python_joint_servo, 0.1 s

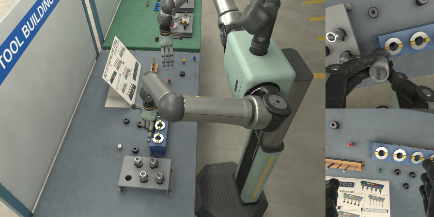R joints -5 118 2 128 -69 20 43, 373 -429 363, 0 0 -100, 0 100 0, 126, tips 0 -75 145, 23 74 147, 0 74 147, -23 74 147. L joints 105 4 -115 94 -65 13 -120, 494 -26 255, 0 0 -100, -49 -87 0, 16, tips 0 17 143, 23 -13 145, 0 -17 146, -23 -87 141. Torso joints 896. Base. Camera 475 819 1346, -3 -66 -75, -99 10 -5
right.servo_j([-0.085, 2.065, 0.037, 2.229, -1.210, 0.348, 0.754])
right.gripper.move(0.126)
right.move_thumb(0.000, -0.075, 0.145)
right.move_index(0.023, 0.074, 0.147)
right.move_middle(0.000, 0.074, 0.147)
right.move_ring(-0.023, 0.074, 0.147)
left.servo_j([1.840, 0.072, -2.001, 1.640, -1.138, 0.233, -2.089])
left.gripper.move(0.016)
left.move_thumb(0.000, 0.017, 0.143)
left.move_index(0.023, -0.013, 0.145)
left.move_middle(0.000, -0.017, 0.146)
left.move_ring(-0.023, -0.087, 0.141)
torso.move(0.896)
base.move(0.000, 0.000, 0.000)

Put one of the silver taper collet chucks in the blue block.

right.servo_j([-0.088, 2.066, 0.040, 2.230, -1.209, 0.348, 0.757])
left.servo_j([1.814, 0.006, -1.994, 1.650, -1.118, 0.201, -2.100])
left.gripper.move(0.001)
left.move_thumb(0.000, -0.010, 0.129)
left.move_index(0.023, 0.008, 0.136)
left.move_middle(0.000, 0.009, 0.134)
